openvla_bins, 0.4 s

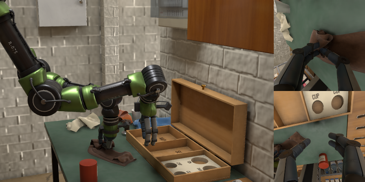R 37 166 1267, 0 97 23, 25 22 -94, 48, tips 0 -33 145, 12 32 147, -12 32 147. L -137 215 1496, -26 59 76, 29 80 -52, 0, tips 0 10 145, 12 -6 147, -12 -5 147. Base. Camera 586, 0 -97 -23

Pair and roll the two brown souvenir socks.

128 128 128 128 128 128 96 128 128 128 128 128 128 128 128 128 128 128 128 128 128 128 90 128 159 136 128 98 133 128 98 133 128 128 128
